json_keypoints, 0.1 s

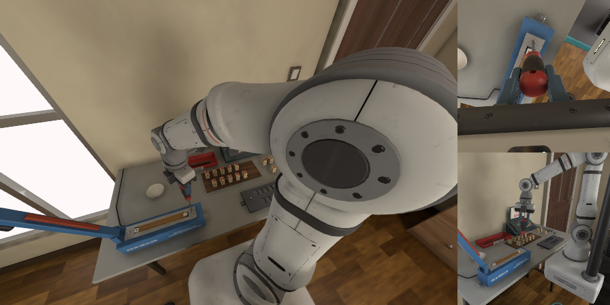R 354 167 263, 1 1 -100, -88 -47 -1, 31. Base. Camera 3 123 724, 70 -24 -67, -33 -94 0
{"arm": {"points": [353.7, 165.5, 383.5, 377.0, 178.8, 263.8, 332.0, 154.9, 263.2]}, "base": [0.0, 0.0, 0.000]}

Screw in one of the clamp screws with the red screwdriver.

{"arm": {"points": [354.1, 165.3, 383.3, 360.4, 174.2, 263.4, 349.8, 157.1, 263.2]}, "base": [0.2, 0.0, 0.000]}
